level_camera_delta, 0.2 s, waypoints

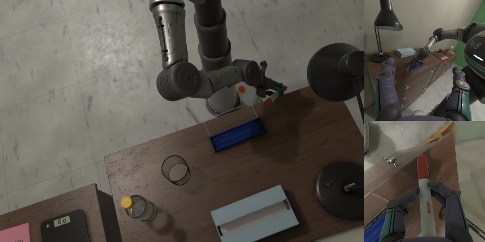R 119 1031 470, 56 83 -5, 82 -56 -10, 9, tips 0 -11 94, 8 9 96, -8 10 96. L 217 763 755, -51 9 -85, -85 -19 49, 83, tips 0 50 96, 8 -49 97, -8 -49 97. Camera 1114, -16 92 36, 99 17 0

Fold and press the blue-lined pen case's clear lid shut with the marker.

R482495504486486503491t500521488i500481490m500480490 L500500500
